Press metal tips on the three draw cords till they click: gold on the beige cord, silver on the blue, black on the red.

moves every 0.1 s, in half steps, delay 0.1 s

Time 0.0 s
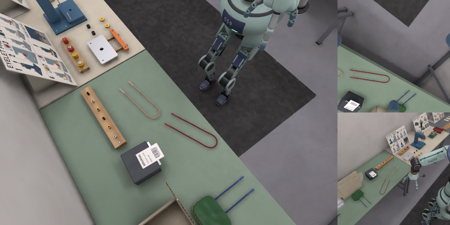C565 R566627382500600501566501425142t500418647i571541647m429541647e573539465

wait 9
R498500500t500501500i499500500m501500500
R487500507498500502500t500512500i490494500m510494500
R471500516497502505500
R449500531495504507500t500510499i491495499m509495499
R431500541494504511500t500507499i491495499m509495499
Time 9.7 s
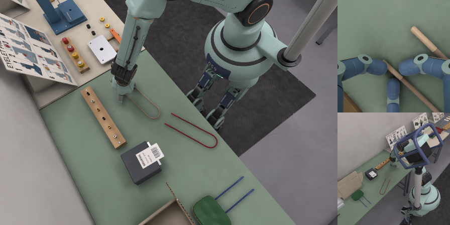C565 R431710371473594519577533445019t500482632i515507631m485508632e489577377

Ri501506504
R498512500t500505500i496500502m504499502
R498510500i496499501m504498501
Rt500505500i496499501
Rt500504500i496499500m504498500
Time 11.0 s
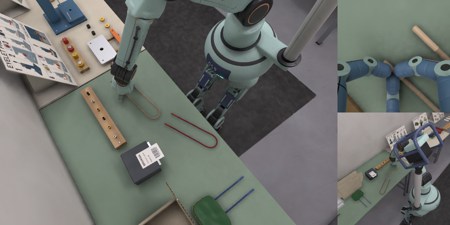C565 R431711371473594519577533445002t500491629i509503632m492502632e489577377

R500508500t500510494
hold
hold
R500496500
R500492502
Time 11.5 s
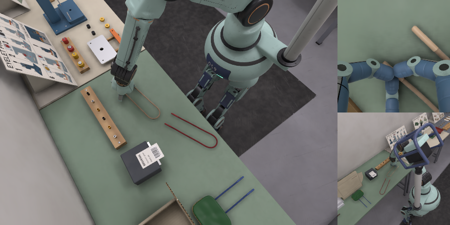C565 R431711371473594519577533445001t500492628i509503632m492502632e489578377

R500486502
R502480500498502500500
R501474494491508504500
R498468488485514507500
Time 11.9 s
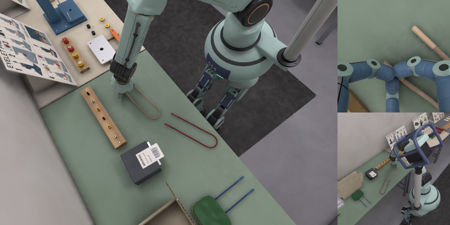C565 R431708371473595519577533445001t500492629i509503632m492502632e491575378

R497464484475526509500
R497462478466534511500
R494456473456540515500
R496456470452546514500
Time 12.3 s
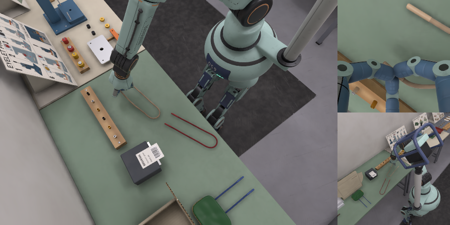C565 R430699366467594504559524423001t500493628i509503632m492503632e495569381

R497458468448546513500
R497464466448544513500
R496472462451542508500
R495480456452542504500
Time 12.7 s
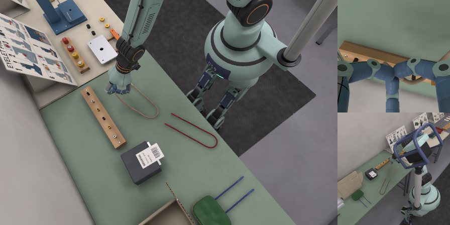C565 R429690358455587482527494404001t500493628i509503632m492503632e500562385

R496490452453538502500
R495496448451536502500
R493500446451534500500
R493502446451534498500
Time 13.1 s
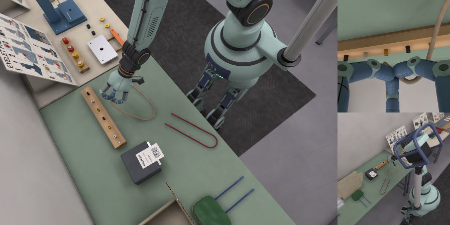C565 R427687347446577466498459409001t500493628i509503632m492503632e500562384

R493502446451534498500
R492504444451532498500
R493504446451528498500
R494504450453526498500
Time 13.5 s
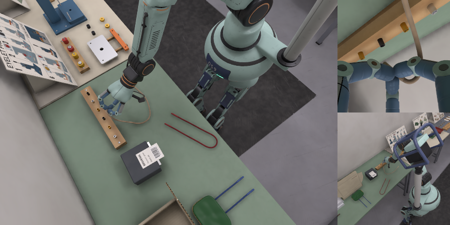C565 R425687334437563455476429433001t500493628i509503632m492503632e497568379

R495510458461522498500t500510493i480490481m521490481
R497516466469516500500
R498520480482508500500
R498520492492502500500
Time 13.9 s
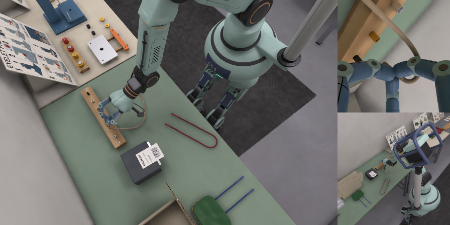C565 R424690325431551449467415459001t500493629i509503632m492503632e494575372

R500516498496500501500
R500512500
hold
hold
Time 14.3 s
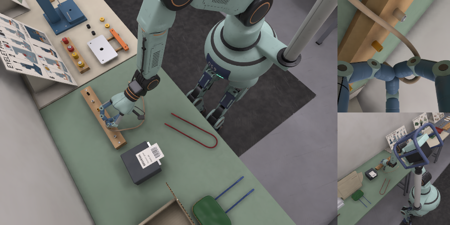C565 R424693325431550448467414462001t500493629i509503632m492503632e492579371

R500500500
hold
hold
R502502498498502498500
R503506495495504495500
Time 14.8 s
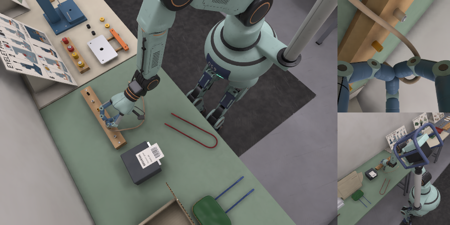C565 R424693325431550448467414462001t500493629i509503632m492503632e492579371

R503506493493506495500
R503506493493506495500
R503506493493504495500
R503508495493504495500
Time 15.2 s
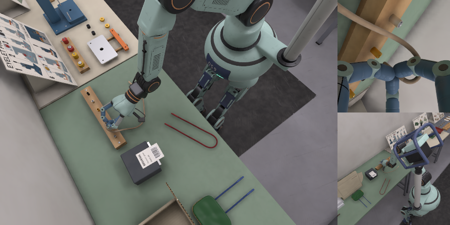C565 R424694323430550448462413468001t500493629i509503632m492503632e492580369

R504510497
R504510499500502498500
R504508501
hold
